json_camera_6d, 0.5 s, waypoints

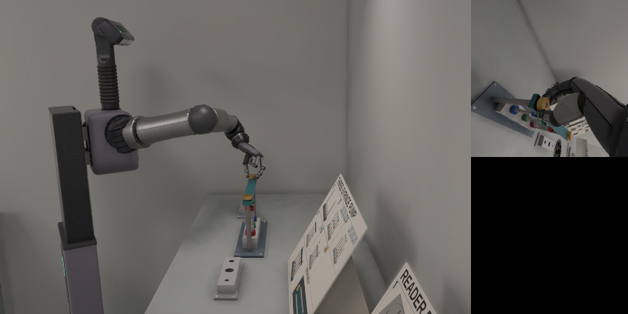R 60 63 1666, -10 98 -18, 94 3 -34, 19, tips 12 23 104, 20 55 105, 4 54 105, -9 36 47. Base. Camera 604, -4 -98 -21
{"arm": {"position": [0.060, 0.063, 1.666], "rotation": [0.331, 0.202, 0.922, 0.938, 0.033, -0.344], "gripper": 0.019, "thumb": [0.012, 0.023, 0.104], "index": [0.020, 0.055, 0.105], "middle": [0.004, 0.054, 0.105], "ring": [-0.009, 0.036, 0.047]}, "base": [0.000, 0.000, 0.000]}

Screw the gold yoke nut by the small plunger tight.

{"arm": {"position": [0.060, 0.063, 1.665], "rotation": [0.334, 0.203, 0.920, 0.937, 0.036, -0.348], "gripper": 0.023, "thumb": [0.011, 0.020, 0.104], "index": [0.020, 0.058, 0.105], "middle": [0.004, 0.057, 0.105], "ring": [-0.009, 0.036, 0.047]}, "base": [0.000, 0.000, 0.000]}
